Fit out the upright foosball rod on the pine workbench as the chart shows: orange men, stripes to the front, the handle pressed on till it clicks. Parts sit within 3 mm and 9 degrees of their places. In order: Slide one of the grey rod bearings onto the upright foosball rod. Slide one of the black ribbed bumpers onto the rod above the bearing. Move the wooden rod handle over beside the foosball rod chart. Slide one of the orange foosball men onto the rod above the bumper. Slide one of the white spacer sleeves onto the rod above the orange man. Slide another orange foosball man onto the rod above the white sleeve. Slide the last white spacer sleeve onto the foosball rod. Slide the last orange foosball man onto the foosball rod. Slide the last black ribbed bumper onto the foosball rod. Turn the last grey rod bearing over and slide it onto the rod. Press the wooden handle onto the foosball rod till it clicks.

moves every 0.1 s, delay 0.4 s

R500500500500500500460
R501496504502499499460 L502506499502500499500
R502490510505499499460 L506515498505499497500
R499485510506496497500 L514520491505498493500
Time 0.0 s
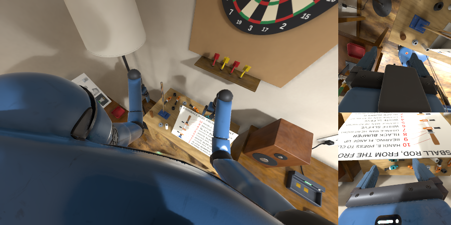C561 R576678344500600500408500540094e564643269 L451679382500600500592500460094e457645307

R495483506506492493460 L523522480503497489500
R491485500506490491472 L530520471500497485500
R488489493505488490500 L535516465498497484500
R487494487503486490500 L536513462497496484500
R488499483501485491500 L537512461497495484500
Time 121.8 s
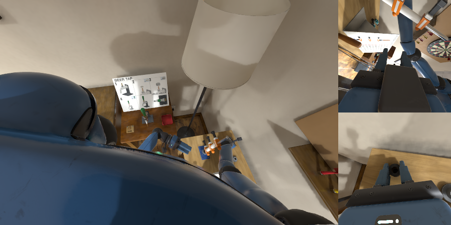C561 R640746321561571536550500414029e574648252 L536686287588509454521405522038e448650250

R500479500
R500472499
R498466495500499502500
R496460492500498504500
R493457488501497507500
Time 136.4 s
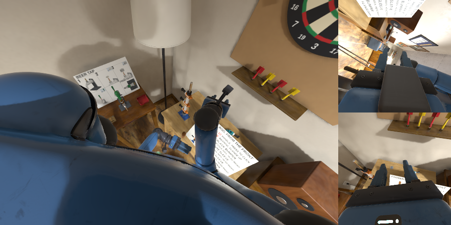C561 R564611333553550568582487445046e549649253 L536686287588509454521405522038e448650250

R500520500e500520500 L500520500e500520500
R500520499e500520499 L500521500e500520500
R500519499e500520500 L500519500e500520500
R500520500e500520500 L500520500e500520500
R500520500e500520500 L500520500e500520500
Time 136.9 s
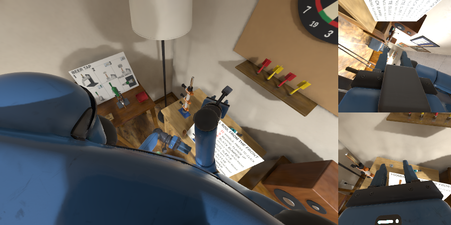C561 R564612333553550568582487445046e549650251 L536687287588509454521405522038e448651250

R500521500e500520500 L500520500e500520500
R500519500e500520501 L500519500e500520500
R500518500e500520501 L500519500e500520499
R500519500e500520500 L500520500e500520500
R500520500e500520500 L500519499e500520500
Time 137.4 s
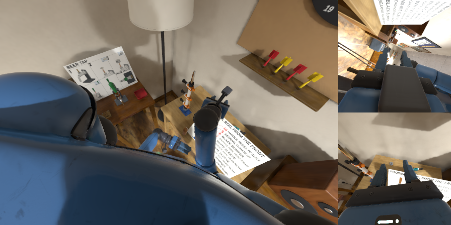C561 R564613333553550568582487445046e549650251 L536688287588509454521405522038e448651251

R500520500e500520500 L500519500e500520500
R500520500e500520500 L500520500e500520500
R500520500e500520500 L500520500e500520500
R500519500e500520500 L500519500e500520500
R500520499e500520500 L500520500e500520500
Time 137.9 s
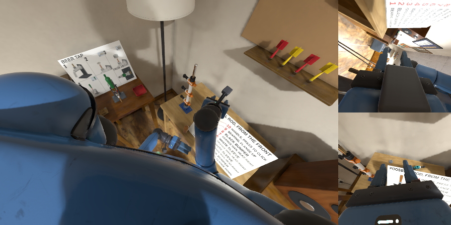C561 R564612333553550568582487445046e549650251 L536687287588509454521405522038e448651250

R500520499e500520500 L500520500e500520500
R500520500e500520500 L500520500e500520500
R500519500e500520501 L500519500e500520500
R500518500e499520502 L500519500e500520499
R500517500e499519504 L500517500e499520499
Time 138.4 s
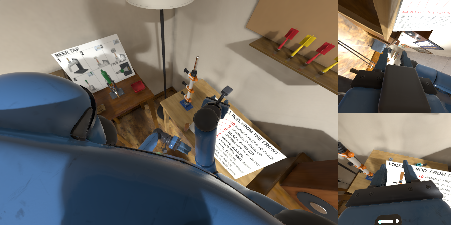C561 R565613333553550568582487445046e549650251 L536688287588509454521405522038e448651250

R500513500e498518506 L500513500e499519498
R500509500e498512504 L500509500e499513498
Re500505501 L500505499
hold
hold
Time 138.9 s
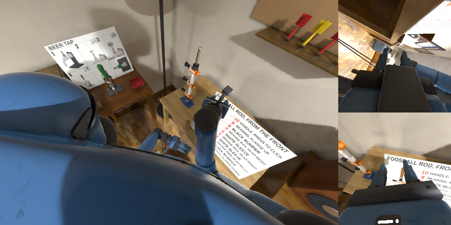C561 R565612333553550568582487445046e549650253 L536687287588509454521405522038e448651250

hold
R500501500 L502491506499498501500
L505481512498495503500
L507472517496492504500
L509465521495490504500
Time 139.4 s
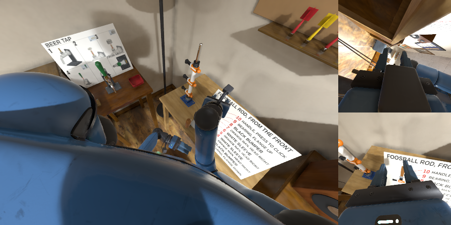C561 R565611333553550568582487445046e548649253 L536686287588509454521405522038e448650250

L509461525495489504500
L508459528494489503500
L507459531494488503500
L507460532494488503500
L506460533494488503500
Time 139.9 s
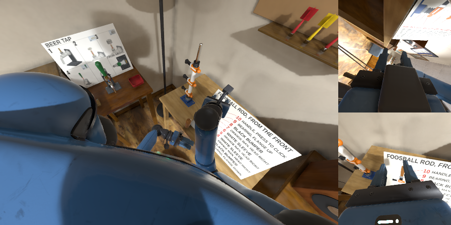C561 R565611333553550568582487445046e548649253 L540672296593512465524408531038e447649248

L505461534494488503500
L506462536494488503500
L506464536494487503511
L506465537494487504500
L508465537494488504500
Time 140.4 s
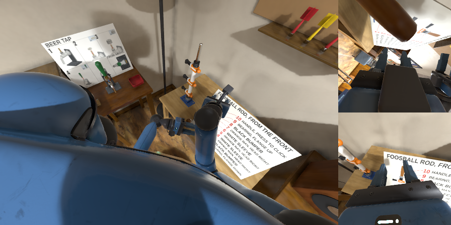C561 R565611333553550568582487445046e548649253 L543652311597515483521413545038e449650250

L510465537495488504500
L513466536495487503500
L516467535495487503500
L519467535495487502500
L522468534494487501500
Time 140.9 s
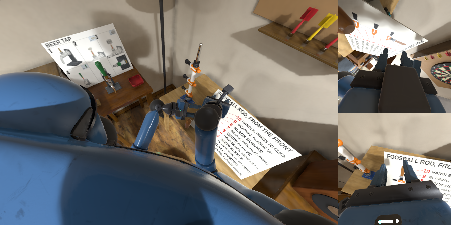C561 R565611333553550568582487445046e549649253 L547630334597523506515421560043e459653269

L525471532493487501500
L529474532492487500500
L532478532491486498500
L535485531490487497500
L536492530488488497500
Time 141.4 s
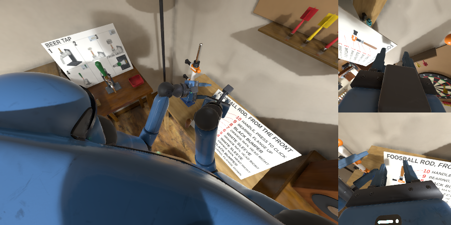C561 R565611333554550568582487445046e549649253 L557611353592528526502429570049e474649291

L536501530487488497500
L536511529487488497500
L534522527487489497500
L531530525487490497500
L527537522487492497500
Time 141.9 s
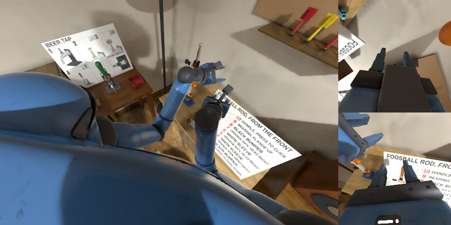C561 R564611333554550568582487445046e548649253 L576602371585532542481445581049e491640305

L522543519488493497500
L517547516489493498500
L512550514489493498500
L508552512489493498500
L505553509489494498500
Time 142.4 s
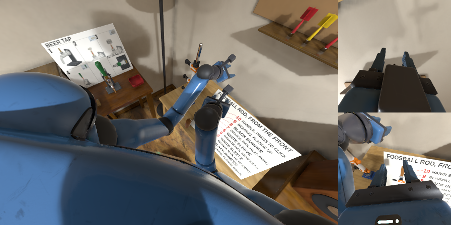C561 R564611333553550568582487445046e548649253 L593617386579538548463467587049e498635309

L502554507490494498500
L499553506491494499500
L497549505492495499500
L496544504493496498500
L497535502495497499500
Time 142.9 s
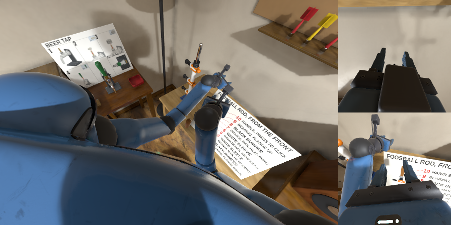C561 R564611333553550568582487445046e548649253 L599641392575545549452485586049e499634309

L498523501497498500500
L499511501
L500504500
L500500499500499500500
hold
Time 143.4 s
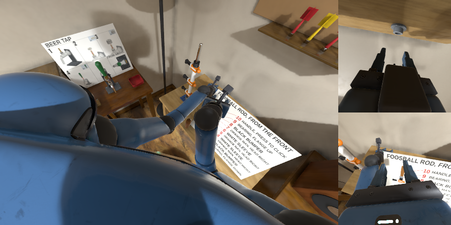C561 R565611333553550568582487445046e548649253 L598666395572549549444499583049e499634310

L500500500
hold
L500501500
L503505502
L505511503
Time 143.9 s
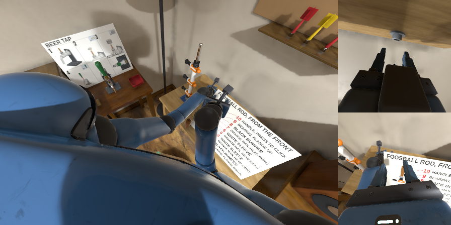C561 R565611333553550568582487445046e548649253 L598669395571550550443500582049e499634310

L506513504
L506513504
L506512503
L505510503500500500460
L503508503500500500460
L502506502500500500460
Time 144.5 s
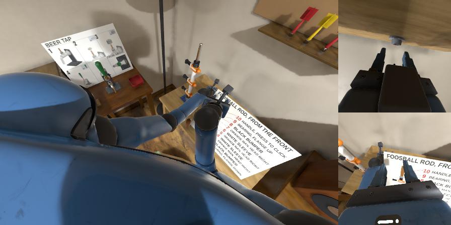C561 R565611333553550568582487445046e548649253 L600673397571550550443500582049e503630313

L501504501
L501501500500500500460
L500500500500500500468
hold
hold
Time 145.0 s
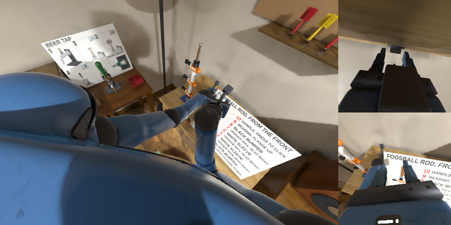C561 R565611333553550568582487445046e548649253 L602678398571550550443500582046e505626315

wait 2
L500490500
L500480500
L500470500
L499463500502501501500
L497456501507502502500
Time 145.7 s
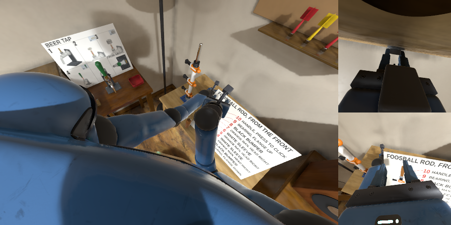C561 R565611333553550568582487445046e548649253 L602679398571550550443500582026e506626316

L495451502511503503500
L494453501514504504500
L494457501516504504500
L494463499516505504500
L495466498516505505500
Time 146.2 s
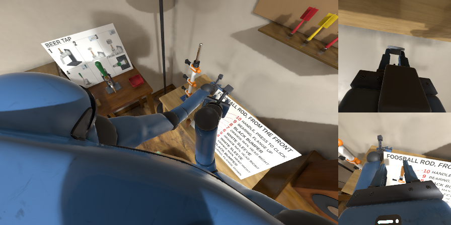C561 R565611333553550568582487445046e548649253 L601658399571548552444493583026e502631312

L494468498517504505500
L494470496517504505500
L494472495516505505500
L495472495516505505500
L495474494516504506500
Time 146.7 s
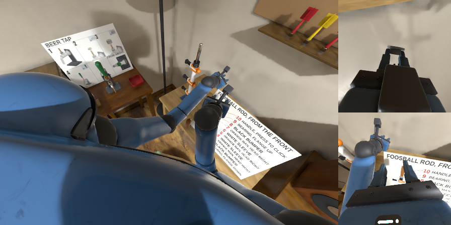C561 R565611333553550568582487445046e548649253 L598638399572539558453466581026e500633310

L495475493516504506500
L494476493517504505500
L494476492517504505500
L494478491516503506500
L494478491516503506500
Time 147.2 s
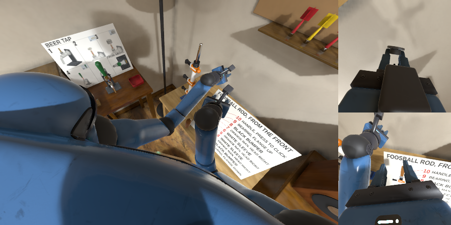C561 R565611333553550568582487445046e548649253 L595621395573527563466435568026e498636307

L493478491516503506500
L493479491516503506500
L493480490516503506500
L492480490517503506500
L492480490517503506500
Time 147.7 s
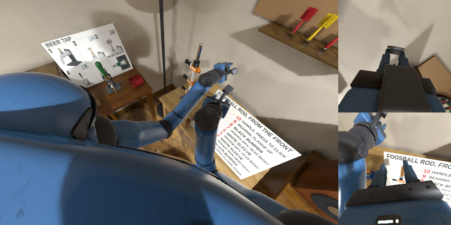C561 R565611333553550568582487445046e548649253 L591609391575515564478414545026e496638304

L491480490516502506500
L490480490516502505500
L490481490517502506500
L489482490517501506500
L489482491516500506500
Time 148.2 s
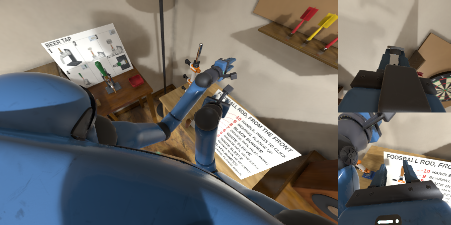C561 R565611333553550568582487445046e548649253 L587599386577505563490402520026e494640303

L488482492516500506500
L487482492517500505500
L486482492517500505500
L486483493517500506500
L485483494517499506500
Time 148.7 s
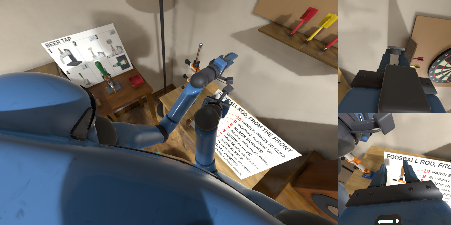C561 R565611333553550568582487445046e548649253 L581587380579494561504401485026e490642301

L484483495516499505500
L484483495516499505500
L483483496517498505500
L482484497517497504500
L482484497517497504500
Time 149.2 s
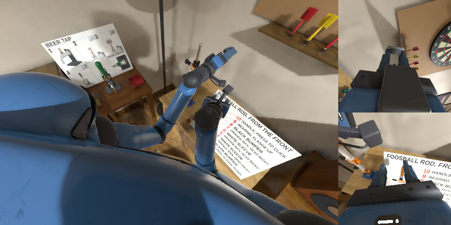C561 R565611333553550568582487445046e548649253 L574579376579484559514411457026e487644300

L482484498517497504500
L482485499517496504500
L481486499517496504500
L481486499516496504500
L481486501516495504500
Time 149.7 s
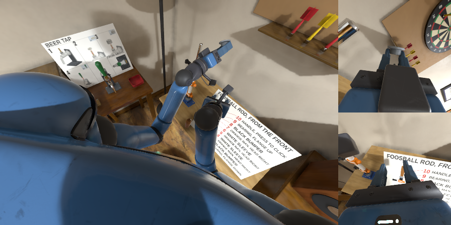C561 R565611333553550568582487445046e548649253 L563569374579472555525433430026e483645300

L481487501517494503500
L481489502517494502500
L480489503516494502500
L480491505516493502500
L482494506516493502500
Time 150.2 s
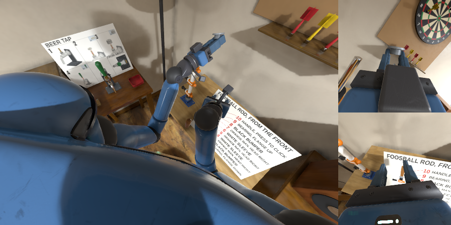C561 R565611333553550568582487445046e549649253 L552561374577461551536461415026e479646301

L484501510514492502500
L487508513512492501500
L494519516508493502500
L502527518503494503500
L507526514500496504500
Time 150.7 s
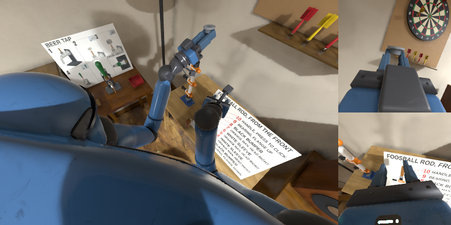C561 R565611333553550568582487445046e549649253 L543557376573451547547487413026e476646301

L508521508499499504500
L505512504499500502500
hold
hold
hold
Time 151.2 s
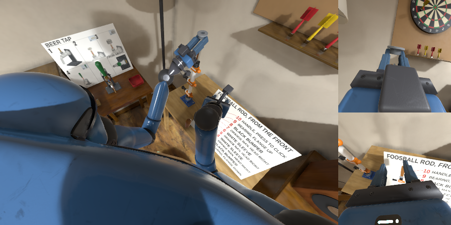C561 R565611333553550568582487445046e548649253 L541568384571449549557500418026e473648298

hold
hold
L500499499
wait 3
L500504500
L500508500
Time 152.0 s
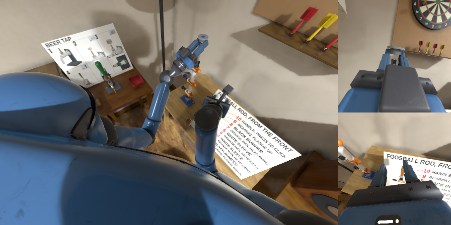C561 R565611333553550568582487445046e548649253 L542570385571450550557500418026e473648298

L499508500
L500508500
L500509500
L500510499
L500514500
L500518500
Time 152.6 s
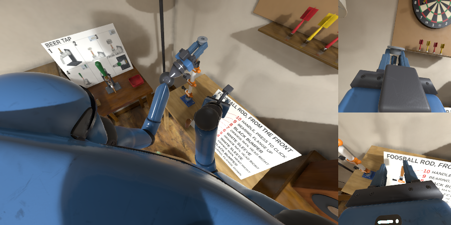C561 R565611333553550568582487445046e548649253 L542573385571450550557500418026e472648297

L500520500
L500520500
L500517500
L500512500500500500511
L500505499
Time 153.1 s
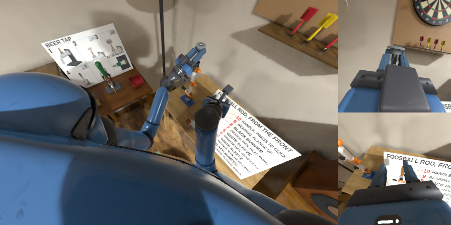C561 R565611333553550568582487445046e548649253 L542581385571450550557500418026e470650292

hold
L500500500
hold
hold
hold
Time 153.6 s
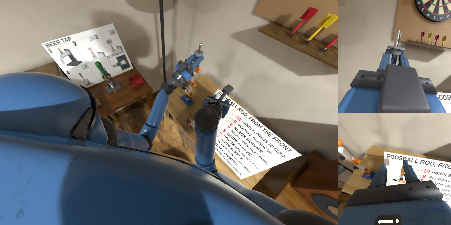C561 R565611333553550568582487445046e548649253 L542588385571450550557500418028e469650290

hold
hold
L500503500
L500507500
L500510499
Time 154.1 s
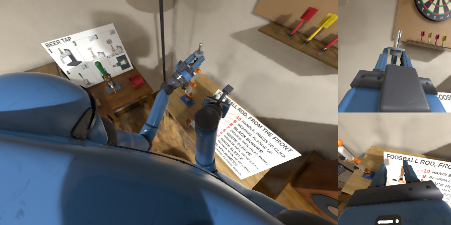C561 R565611333553550568582487445046e548649253 L542588385571450550557500418037e469650290

L500510499
L500509500
L500508500
L498506498
L495505495
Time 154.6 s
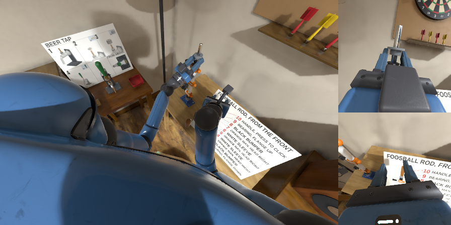C561 R565611333553550568582487445046e548649253 L542592385571450550557500418037e468651288

L493504495
L493504496
L496502497
hold
hold
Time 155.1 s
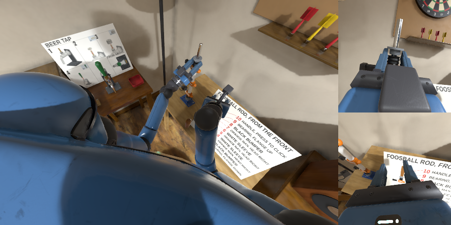C561 R565611333553550568582487445046e548649253 L540595384571450550557500418037e467651286

R495507499500497501500 L493500495
R490516498501493502500 L485500490
R486522497501490502500 L480499486
R481526496501487502500 L477499484
R477529494502485502500 L471500486500499500500
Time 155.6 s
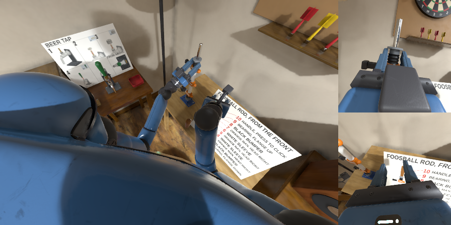C561 R564612333552551569584487447046e549649251 L538596382571450550557500418037e465652283

R474531492502484502509 L466502490500497499500
R471531488502484503500 L460505498499494498500
R470531485502484503500 L454508505498492497500
R472528485501484503500 L452510510497491497500
R476525487500484504500 L453511513496491498500
